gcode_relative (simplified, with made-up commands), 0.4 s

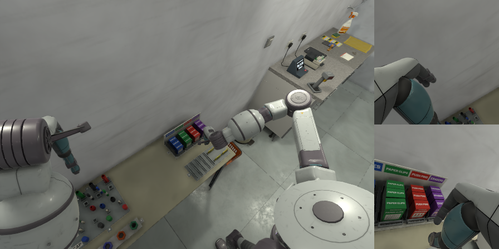R 656 -237 129, 5 -4 -100, 81 -59 6, 8, tips 21 37 153, 23 78 155, 9 54 93. L 681 423 686, 0 0 -100, -100 0 0, 119, tips 21 14 152, 30 -130 154, 6 -130 154. Base. Camera 280 344 1197, 41 -42 -81, -63 -77 8

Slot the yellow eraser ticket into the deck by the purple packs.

T1 G91 G1 X-15.4 Y-11.2 Z-2.4 A-0.3 B-0.6 C9.0 S3.7
T1 M100 (thumb) 0.5 2.2 -0.2
T1 M100 (index) 0.8 -2.2 -0.4
T1 M100 (middle) -1.0 0.0 0.1
